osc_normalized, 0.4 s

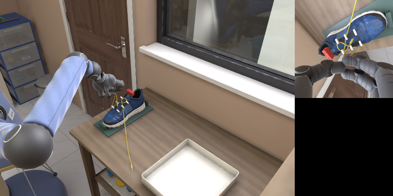R 667 -191 210, 44 40 -80, -89 28 -35, 0, tips 0 -8 158, 15 6 160, -15 5 159. Base. Camera 374 -1256 961, 33 74 -59, 91 -42 -2

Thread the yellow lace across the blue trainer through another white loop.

[0.005, -0.012, 0.003, 0.000, 0.000, 0.000, 1.00, 0.000, 0.000, 0.000, 0.000, 0.000, 0.000, 0.000, 0.000, 0.000, 0.000, 0.000, 0.000]
